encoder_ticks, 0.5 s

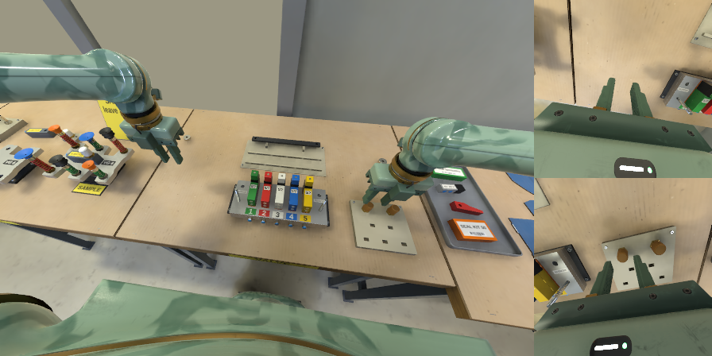R joints 106 56 -112 121 111 -88 91, 419 -251 73, 0 0 -100, -1 -100 0, 37. L joints 125 61 -123 115 123 -90 76, 443 306 133, 0 0 -100, -1 -100 0, 28. Torso joints 291. Base. Camera 157 9 496, 57 7 -82, 13 -99 0
3253,2691,777,3421,3308,1042,3079,37,3469,2737,645,3361,3450,1024,2918,28,291,0,0,2048

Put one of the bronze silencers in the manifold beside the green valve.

3207,2681,772,3401,3254,1077,3068,37,3469,2737,645,3361,3450,1024,2918,28,291,0,0,2048
